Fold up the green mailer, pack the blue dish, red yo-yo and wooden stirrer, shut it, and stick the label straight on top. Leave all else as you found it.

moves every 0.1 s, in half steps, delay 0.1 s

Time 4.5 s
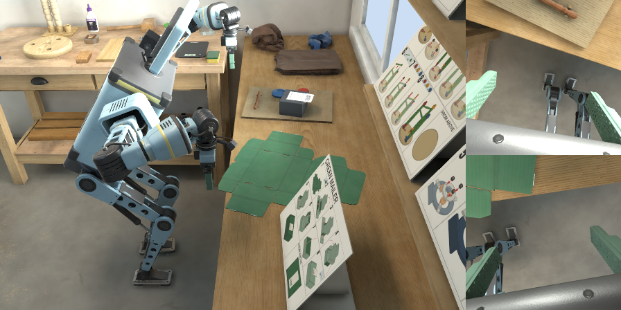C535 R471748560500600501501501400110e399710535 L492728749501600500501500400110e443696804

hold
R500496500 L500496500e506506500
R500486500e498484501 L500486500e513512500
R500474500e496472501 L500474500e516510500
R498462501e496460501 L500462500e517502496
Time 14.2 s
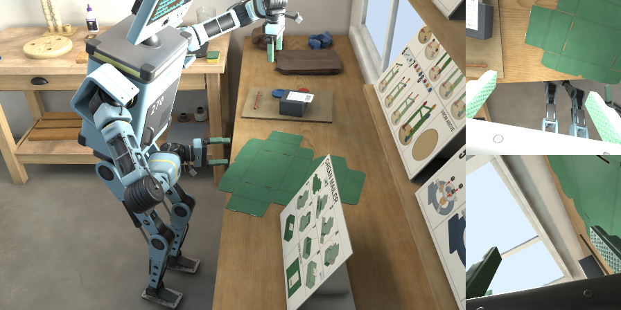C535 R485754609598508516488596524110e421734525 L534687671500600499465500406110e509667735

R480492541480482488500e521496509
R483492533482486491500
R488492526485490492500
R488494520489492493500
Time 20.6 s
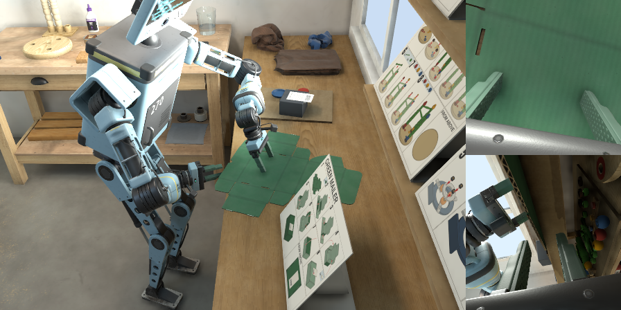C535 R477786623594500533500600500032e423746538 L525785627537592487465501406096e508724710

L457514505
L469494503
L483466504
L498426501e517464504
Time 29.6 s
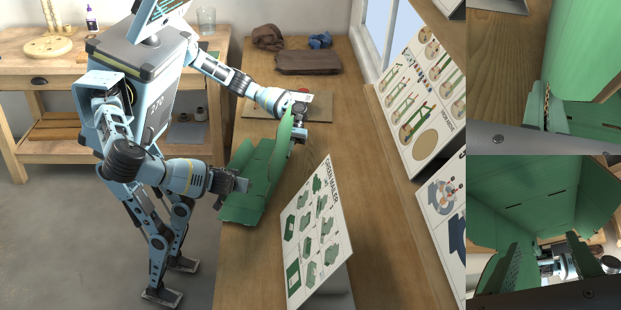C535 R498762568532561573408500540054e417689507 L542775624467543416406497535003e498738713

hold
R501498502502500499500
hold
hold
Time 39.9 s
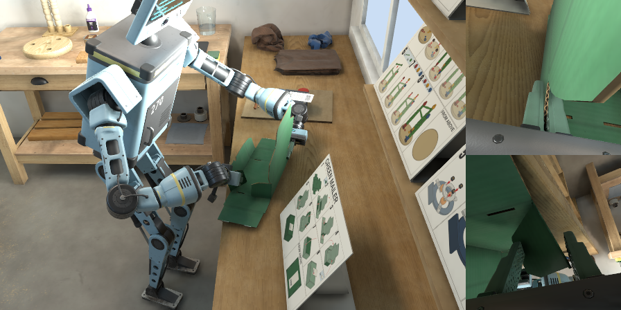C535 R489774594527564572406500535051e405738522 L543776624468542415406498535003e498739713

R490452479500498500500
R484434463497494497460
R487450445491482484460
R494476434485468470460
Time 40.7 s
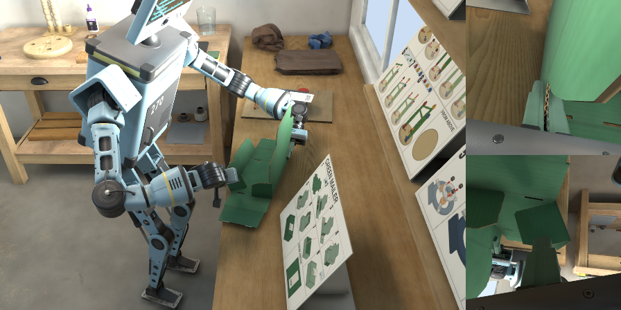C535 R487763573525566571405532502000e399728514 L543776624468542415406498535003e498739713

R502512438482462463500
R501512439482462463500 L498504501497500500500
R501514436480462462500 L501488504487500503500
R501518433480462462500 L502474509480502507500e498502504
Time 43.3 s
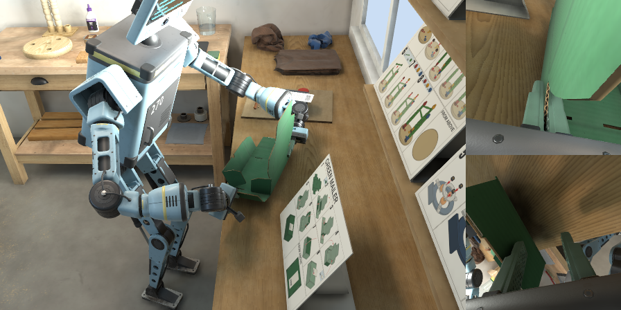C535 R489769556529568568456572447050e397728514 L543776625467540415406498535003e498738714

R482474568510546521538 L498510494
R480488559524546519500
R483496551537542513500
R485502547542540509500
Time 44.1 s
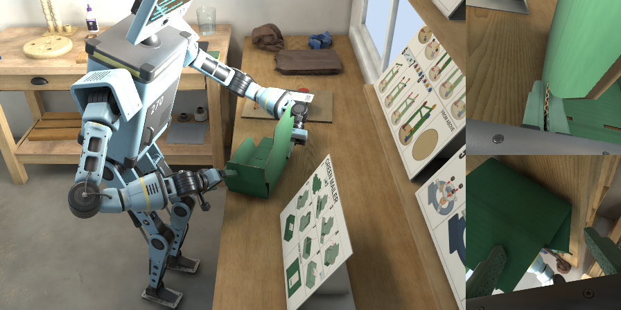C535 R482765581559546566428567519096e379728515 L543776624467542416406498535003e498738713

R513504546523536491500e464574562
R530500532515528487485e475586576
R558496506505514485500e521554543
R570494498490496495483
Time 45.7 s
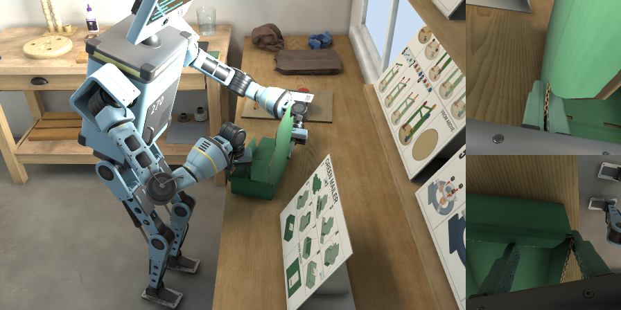C535 R495775592505599510400506498068e432740538 L543776625469544416406499534003e498738714

R484508466485446507500
R494504471496442501492
R506504476499438498500
R516504479499438498490
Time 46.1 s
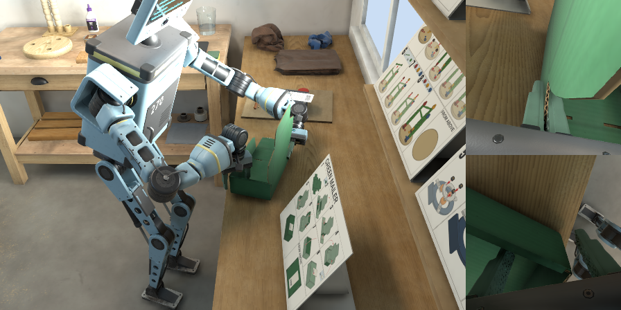C535 R492777586500600500407500463075e436731533 L543776624468543415406498535003e498738713

R521504485500438500500
R525504489500438500492
R527504495498440501500
R526512499500444500478
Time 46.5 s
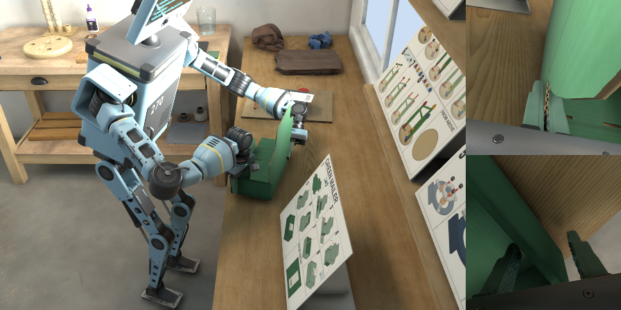C535 R497778583500600500439500420058e438726531 L543776624468543415406498534003e498738713

R524530503500456500500
R515534503500472500460
R506518498500488500464
R499504493
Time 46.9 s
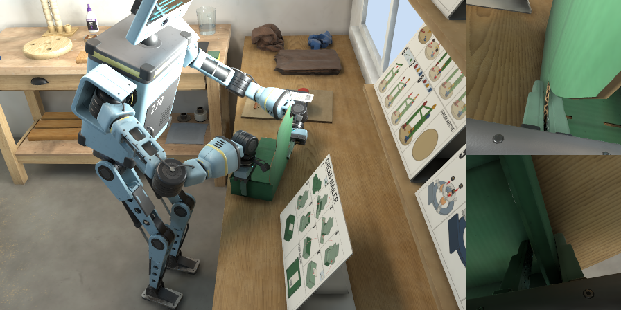C535 R501782583500600500465500406025e441725533 L543776624469544416406498534003e498738713

R499500493
R502496499
R503492497
R502490496
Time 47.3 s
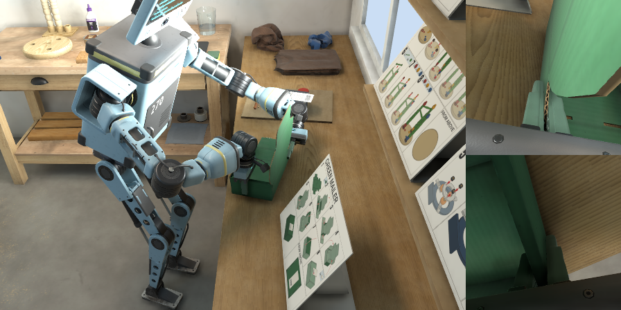C535 R500782582500600499466499406009e441724532 L543776624469543415406498534003e498738714

R502490499
R502492499
R503492500
hold
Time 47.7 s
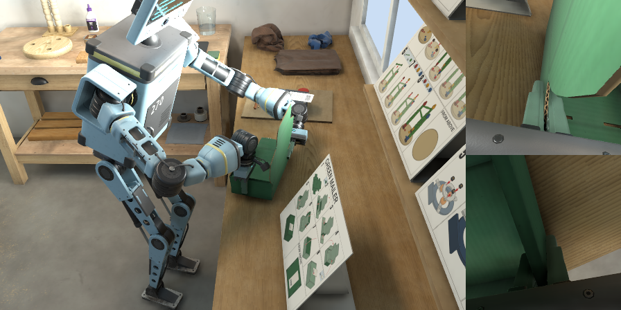C535 R500781581499600498467498406009e441724532 L543776624468541415406498534003e498739713

R503496500
hold
hold
R503494500
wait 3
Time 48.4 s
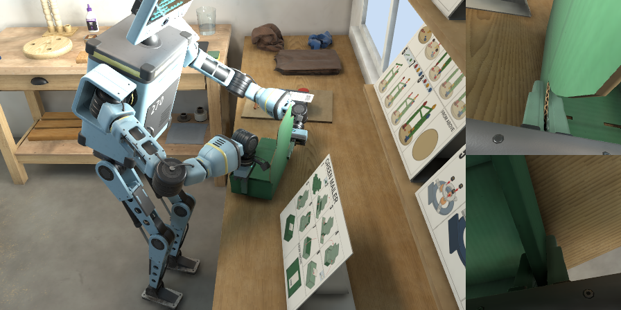C535 R500780581498600498466497406009e441723532 L543776624468541414406498534003e498739713

R503508500505504496505
R503522500
R503528500503504497500
R503526500
hold
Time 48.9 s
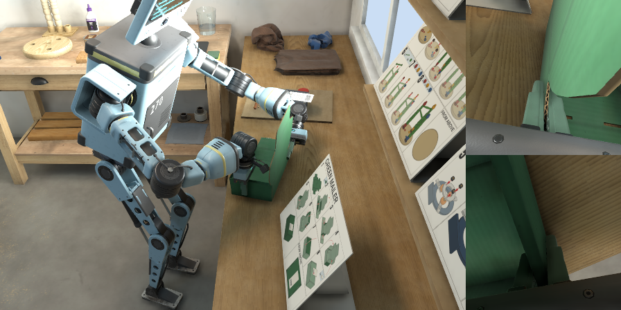C535 R500782581500600500466500406009e440724532 L543776624469543415406499534003e498738713

R501524502500502500505
hold
hold
R503502500500500500500
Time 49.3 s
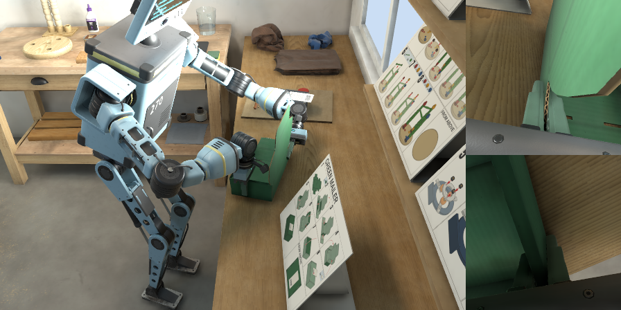C535 R500783581501600499467499406009e440724532 L543776624469543415406499534003e498738713

hold
hold
hold
hold
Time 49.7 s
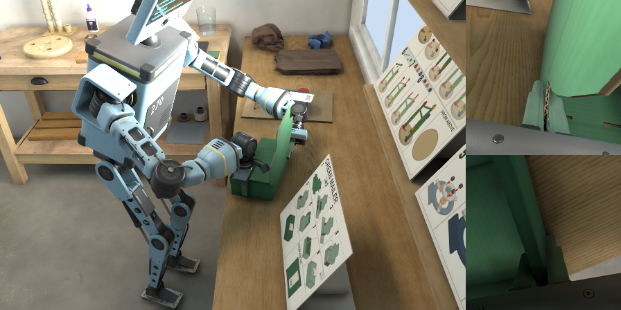C535 R500782581501600499467499405009e440724531 L543776624469543415406498534003e498739713

R501500502500500500500
hold
hold
hold
R500500500500500500500
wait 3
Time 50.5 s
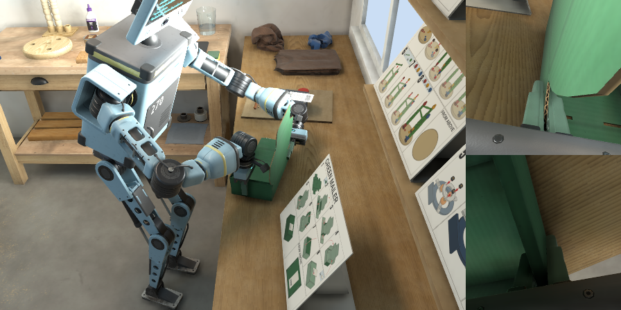C535 R500782581501600499468499405009e440724531 L543776624468542415406498534003e498739713

R502502499500500500510
R502502499500500500507
hold
hold
hold
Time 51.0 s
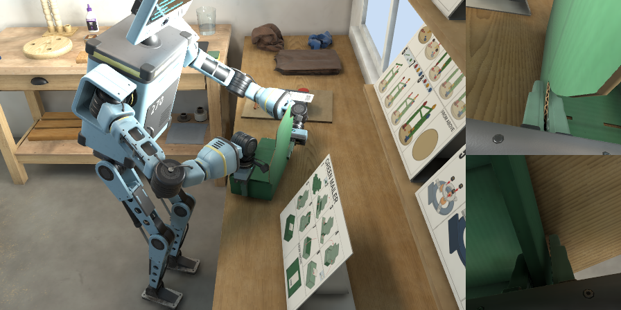C535 R500782581501600499468499405016e440724531 L543776624468542415406498534003e498739713

R500498503501504502500
R500492503501506502500
R500482500
R499472498
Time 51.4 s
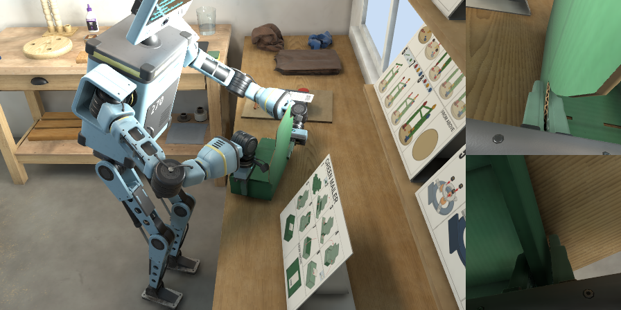C535 R500781581500600499466499406016e441724531 L543776624468542415406498534003e498739713

R499476498
hold
hold
R500502500500500500495
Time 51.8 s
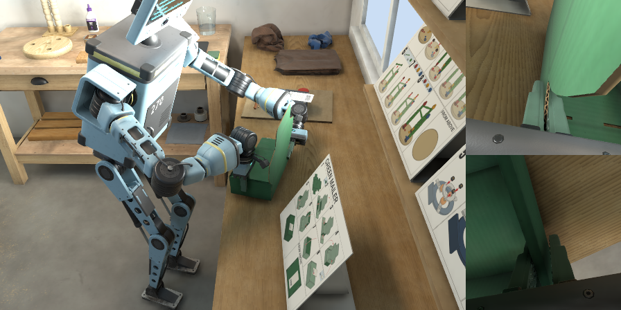C535 R500777581500600499465499406016e441722530 L543776624468542415406498534003e498739713

hold
R500500497500500500497
hold
R500500497500502500497
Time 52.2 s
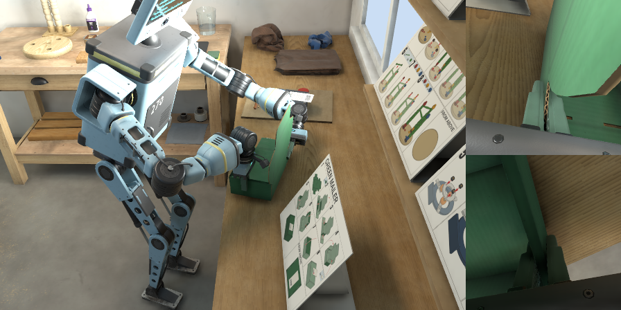C535 R500777581500600499466499406009e441722531 L543776624468542415406498534003e498739713

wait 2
R500508497
R500522497
R500530497
R500538497
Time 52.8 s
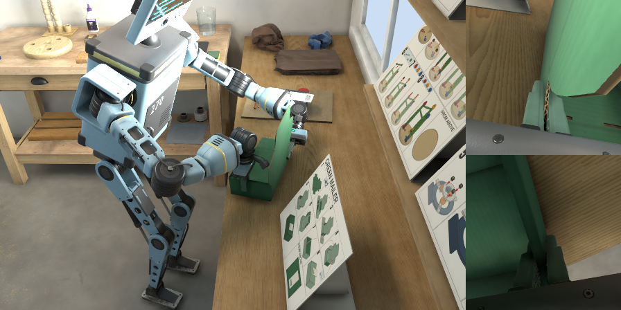C535 R500778581500600500466500406009e441722531 L543776624468543416406498534003e498738713

R500548497
R500550497
R499544498
hold
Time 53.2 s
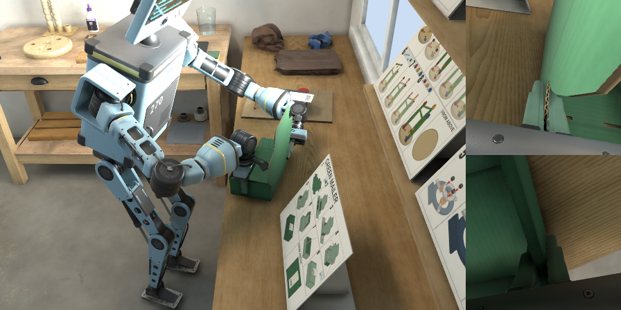C535 R500781581501600499466500406009e440723531 L542776624469543415406499534003e498738713

R499532498
hold
R499528498500502503504 L504502499500500500500
hold
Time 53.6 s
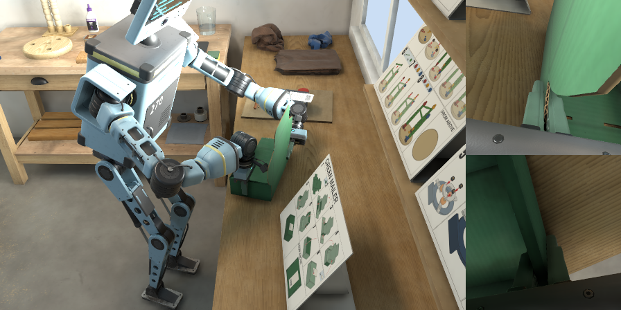C535 R500782581501600499466500406009e440724531 L542776624469543415406499534003e498738713

hold
hold
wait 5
R499520498501502502490 L502502499500500500518
R499516498 L503502500500500500522
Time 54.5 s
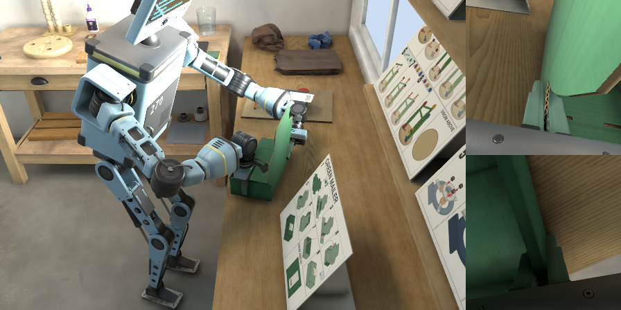C535 R500782581501600499466499406009e441724531 L542776624469543415406499534003e498739713

L505500512498502501500
R499514498 L506498529503500500500
L515496564519494497500
L521494587533484493476
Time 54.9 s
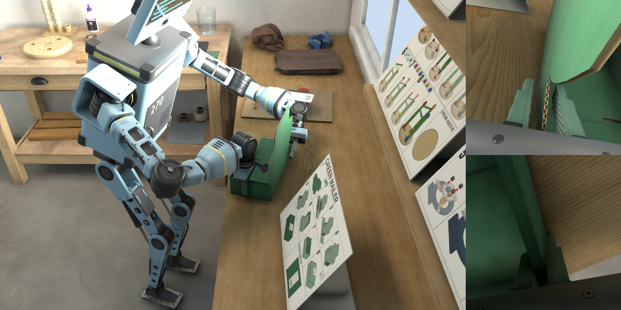C535 R500782581501600500466500406009e440724531 L543776627469544416406499534025e498738715

L508498564526468496500
L487502524511456501500
L477504504504450502500e461500578
L475504498503448500500
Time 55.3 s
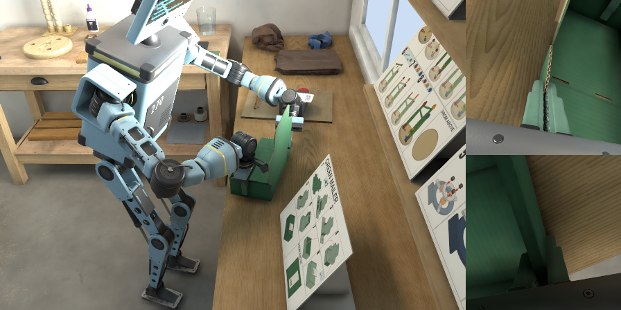C535 R500782581501600500467500406009e440724531 L545775640489558419401497511002e494736734

L476504497501454502500
L478504495501460504500
L479504494501462504500
L478504493501462504500e463538500
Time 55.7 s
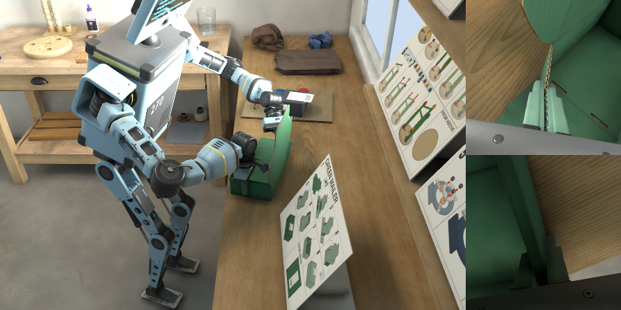C535 R500782581501600500467500405009e440724531 L540774639520559422403498474002e487735746

R499514498500506503500 L481504493500464503528e449560483
L488502495500478503500e462544483
hold
hold
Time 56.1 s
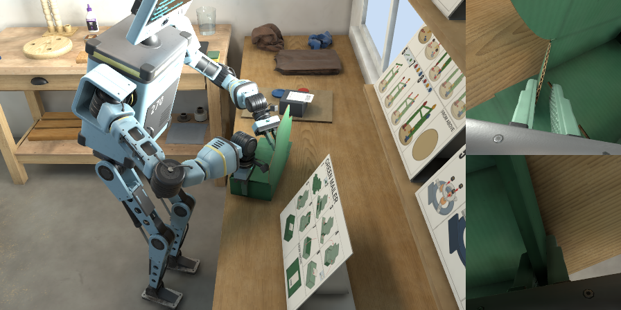C535 R500782581501600499467500406009e440724531 L536774638539559430413498450025e478744744

L497504497501502502514
L475502480507504502500
L451500458514506504500
L447500440519512507500
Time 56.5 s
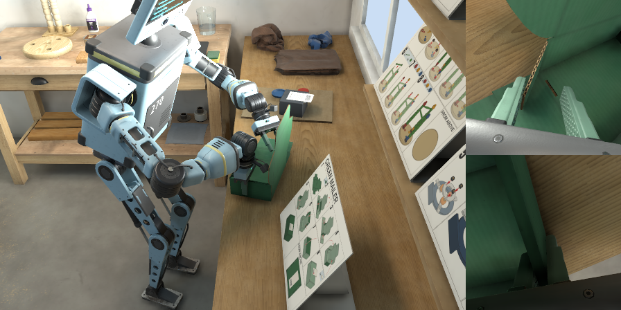C535 R500782581501600499466499406009e440724531 L534774637538561430413499452044e478745743

L454500431523518509500
L474502433523522509500
L491502440519524507500
L508502451511520504500
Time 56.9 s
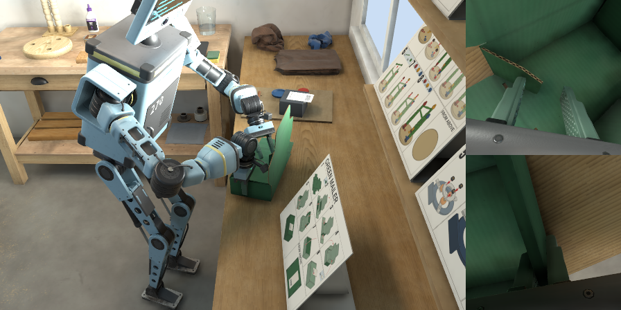C535 R500782581501600499466500406009e440724531 L525774623526574437407500462044e485747728

L517496464505512503532
L503462495501506502500
L482424531499508498500
L456436566494522500500
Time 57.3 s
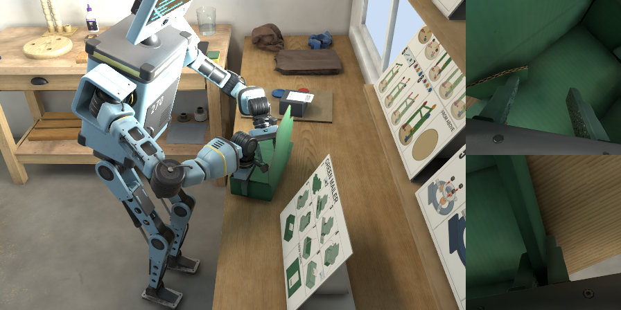C535 R500782581501600499466500406009e440724531 L526771616517578439404500472067e492744720

L435472587490536501500
L427494596486544502500
L424498599484548503500
L421500599486548502500
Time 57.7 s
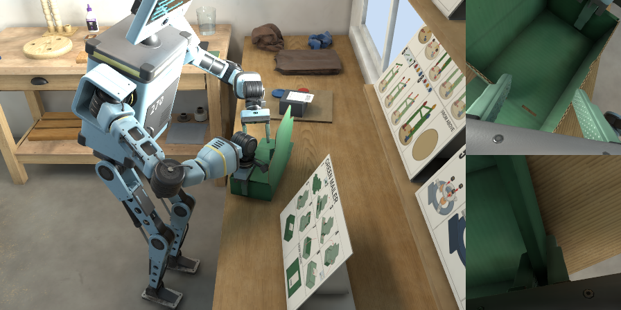C535 R500782581501600499466500406009e440724531 L513762633502573432400499495076e488737742

L424502596484546500500
L439524583487538500500
L458550568491528502500
L478576545494514502500
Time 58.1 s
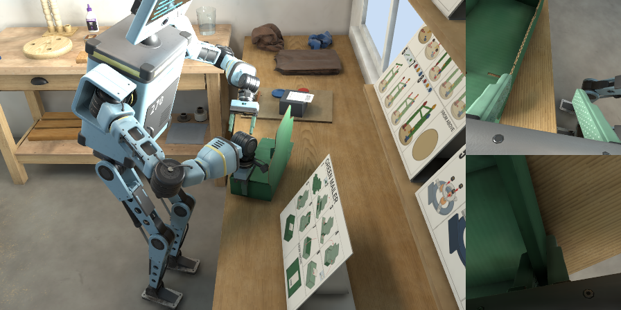C535 R500782581501600499466500406009e440724531 L497764653479566428404500528076e478726763

L498590523498504501500
L529564497
L559526473
L562498452
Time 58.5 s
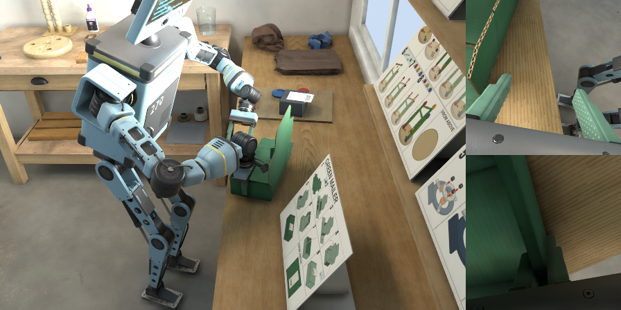C535 R501782581501600499466500406009e440724531 L497779659473564428406500535076e473729763

L549486437
L524480427
L502482419
L486490422
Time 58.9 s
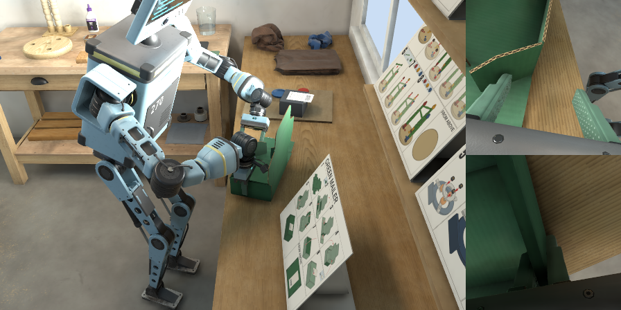C535 R501782581501600500466500406009e440724531 L507777646473564428406499534076e481737750

L477496433499502498460
L482500460500502500460
L495500485500500500460
L499502498500500500460
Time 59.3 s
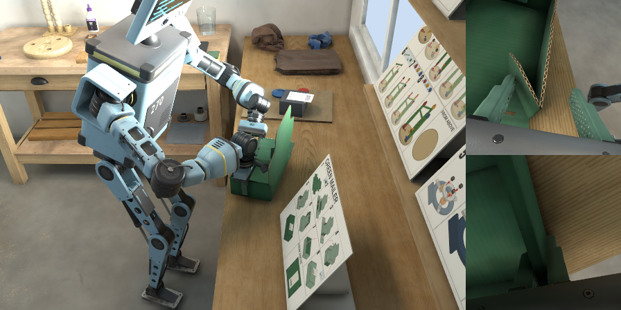C535 R501782581501600499466500406009e440724531 L504776632473564428406500535059e484741741

L498502501500500500460
L501502502500500500470
hold
hold
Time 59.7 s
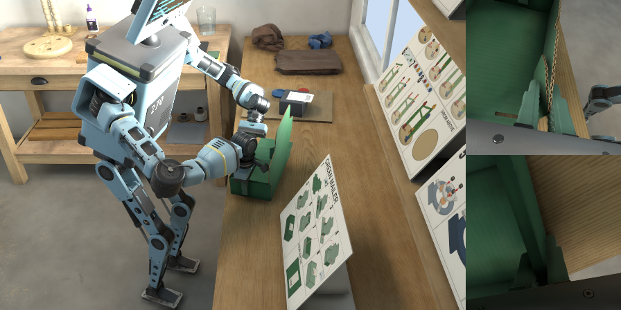C535 R500782581501600500467500406009e440724531 L504776632474564428406501534010e484741740

hold
hold
L491494505501506504540
L491488508501506504540
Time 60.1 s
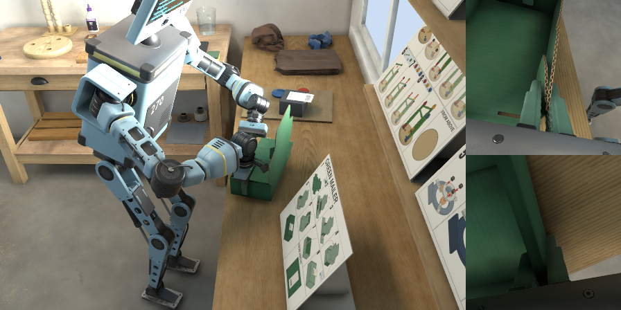C535 R500782581501600500467500406009e440724531 L505776632476564427405502532008e484741741

L497482508500506503537
L501476507
L505454522501500502500
L514434538502496506460e514458535
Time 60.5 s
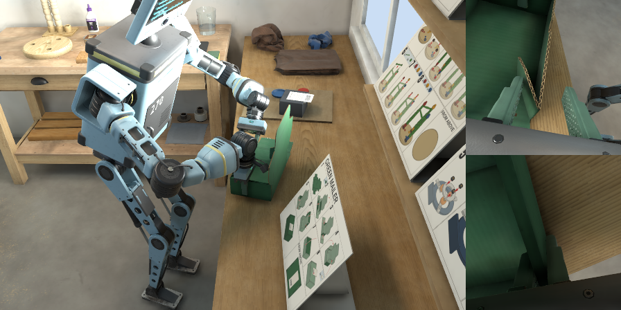C535 R500782581501600500466500406009e440724531 L504772634474564428406501535050e485740742

L526448546508484519460
L535474547514470532460
L539494543517464538500
L538502539518462540500
